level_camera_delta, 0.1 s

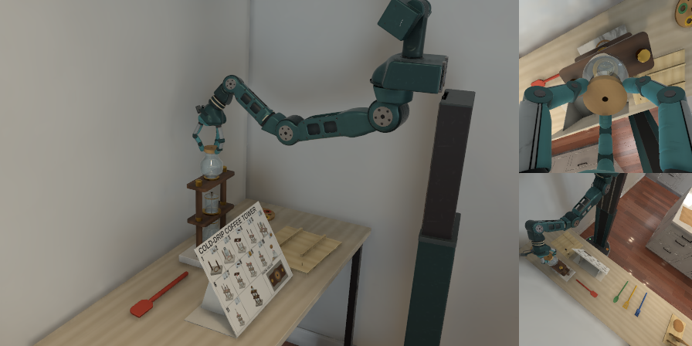R -153 661 2007, -2 100 3, 99 2 14, 50, tips 0 -33 152, 29 17 152, -29 17 152. Base. Camera 1094, 1 35 94, 100 -3 0

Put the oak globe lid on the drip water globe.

R500503501497500498485t500511496i487491495m512492495 B500500500
